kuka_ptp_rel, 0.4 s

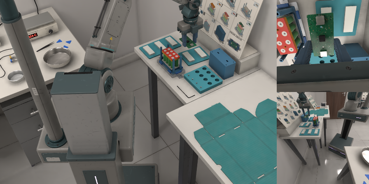R joints 22 44 -30 90 25 53 -88, 477 -384 922, 0 -1 -100, 46 -89 1, 46. Torso joints 525. Base. Camera -835 -232 1899, 71 6 -70, 2 -100 -6

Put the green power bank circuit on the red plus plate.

PTP_REL {A1 -5.91, A2 -8.68, A3 -0.63, A4 16.12, A5 -1.73, A6 -7.83, A7 -0.73}
GRIP(41.6)
